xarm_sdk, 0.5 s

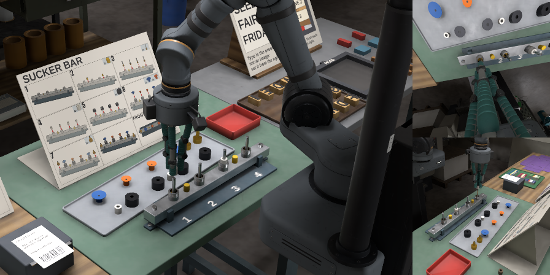R 441 111 139, 0 0 -100, 54 -84 0, 15. Camera -468 1064 1046, 55 -64 -53, -74 -67 5
arm.set_servo_cartesian([441.5, 110.8, 138.6, 179.9, 0.3, 33.0])
arm.set_gripper_position(101)

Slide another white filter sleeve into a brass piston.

arm.set_servo_cartesian([441.4, 110.9, 132.0, 180.0, 0.2, 33.1])
arm.set_gripper_position(62)
